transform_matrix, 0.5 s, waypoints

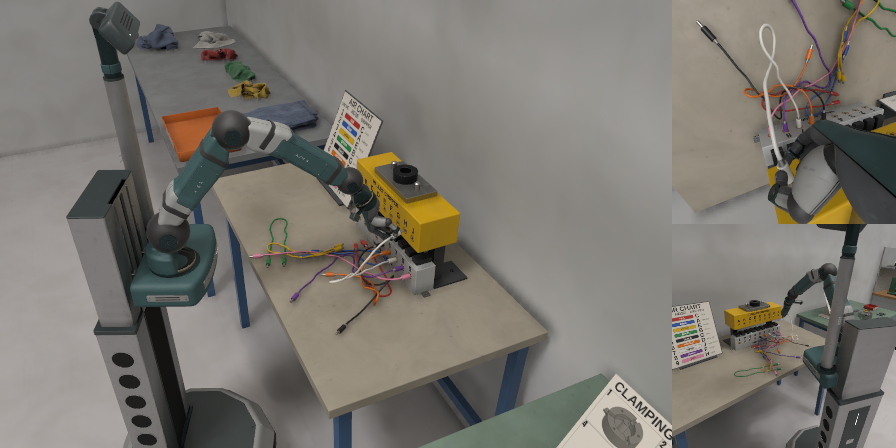R 694 100 1053, 85 -28 -44, -23 56 -79, 2, tips 18 35 105, 18 58 108, 7 45 63. Base. Camera 516 -1315 2060, 0 83 -56, 100 0 -1
matrix: -0.474 -0.228 0.851 0.694 -0.776 0.565 -0.281 0.100 -0.416 -0.793 -0.444 1.053; gripper: 0.002; thumb: 0.018 0.035 0.105; index: 0.018 0.058 0.108; middle: 0.007 0.045 0.063
base: 0.000 0.000 0.000

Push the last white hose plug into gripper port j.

matrix: -0.402 -0.290 0.868 0.715 -0.839 0.498 -0.222 0.122 -0.368 -0.817 -0.443 1.017; gripper: 0.000; thumb: 0.019 0.047 0.100; index: 0.022 0.043 0.098; middle: 0.007 0.046 0.061
